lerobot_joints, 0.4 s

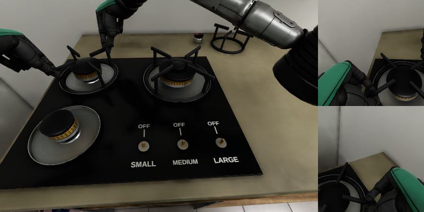R joints 112 9 -76 67 86 -61 28, 641 143 76, -17 29 -94, 81 58 3, 0, tips 15 33 125, 17 51 125, 7 45 62, -10 43 56, -22 42 51. L joints 106 78 -68 134 62 -86 96, 530 248 72, 22 -26 -94, -81 -59 -3, 0, tips 16 -36 125, 17 -57 126, 6 -45 63, -10 -43 56, -22 -42 51. Torso joints 91. Base. Camera 240 -2 284, 63 -2 -77, -2 -100 1
{"right_j1.pos": 111.8, "right_j2.pos": 9.3, "right_j3.pos": -76.2, "right_j4.pos": 67.3, "right_j5.pos": 86.4, "right_j6.pos": -60.6, "right_j7.pos": 28.2, "right_grip.pos": 0, "right_thumb_x.pos": 14.5, "right_thumb_y.pos": 32.7, "right_thumb_z.pos": 124.6, "right_index_x.pos": 16.8, "right_index_y.pos": 51.1, "right_index_z.pos": 125.5, "right_middle_x.pos": 6.6, "right_middle_y.pos": 45.0, "right_middle_z.pos": 62.4, "right_ring_x.pos": -9.9, "right_ring_y.pos": 43.1, "right_ring_z.pos": 56.0, "right_little_x.pos": -22.0, "right_little_y.pos": 41.6, "right_little_z.pos": 50.7, "left_j1.pos": 106.1, "left_j2.pos": 78.1, "left_j3.pos": -68.5, "left_j4.pos": 134.2, "left_j5.pos": 61.8, "left_j6.pos": -86.1, "left_j7.pos": 96.3, "left_grip.pos": 0, "left_thumb_x.pos": 15.9, "left_thumb_y.pos": -36.4, "left_thumb_z.pos": 124.6, "left_index_x.pos": 16.8, "left_index_y.pos": -56.8, "left_index_z.pos": 125.9, "left_middle_x.pos": 6.1, "left_middle_y.pos": -45.4, "left_middle_z.pos": 62.9, "left_ring_x.pos": -10.4, "left_ring_y.pos": -43.2, "left_ring_z.pos": 55.7, "left_little_x.pos": -22.0, "left_little_y.pos": -41.8, "left_little_z.pos": 51.2, "t1.pos": 91.0, "forward.pos": 0.0, "left.pos": 0.0, "turn_left.pos": 0.0}

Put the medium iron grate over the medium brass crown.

{"right_j1.pos": 114.7, "right_j2.pos": 14.6, "right_j3.pos": -75.4, "right_j4.pos": 71.8, "right_j5.pos": 85.3, "right_j6.pos": -63.4, "right_j7.pos": 34.7, "right_grip.pos": 10, "right_thumb_x.pos": 15.2, "right_thumb_y.pos": 26.6, "right_thumb_z.pos": 123.8, "right_index_x.pos": 15.5, "right_index_y.pos": 65.6, "right_index_z.pos": 124.6, "right_middle_x.pos": 6.6, "right_middle_y.pos": 42.9, "right_middle_z.pos": 68.1, "right_ring_x.pos": -9.9, "right_ring_y.pos": 42.1, "right_ring_z.pos": 59.5, "right_little_x.pos": -21.6, "right_little_y.pos": 40.2, "right_little_z.pos": 54.1, "left_j1.pos": 109.5, "left_j2.pos": 75.0, "left_j3.pos": -65.4, "left_j4.pos": 129.9, "left_j5.pos": 67.0, "left_j6.pos": -90.4, "left_j7.pos": 88.6, "left_grip.pos": 14, "left_thumb_x.pos": 14.8, "left_thumb_y.pos": -27.1, "left_thumb_z.pos": 124.0, "left_index_x.pos": 14.9, "left_index_y.pos": -66.6, "left_index_z.pos": 125.2, "left_middle_x.pos": 6.1, "left_middle_y.pos": -43.9, "left_middle_z.pos": 70.0, "left_ring_x.pos": -10.4, "left_ring_y.pos": -41.1, "left_ring_z.pos": 61.4, "left_little_x.pos": -21.5, "left_little_y.pos": -40.7, "left_little_z.pos": 55.3, "t1.pos": 90.8, "forward.pos": 0.0, "left.pos": 0.0, "turn_left.pos": 0.0}
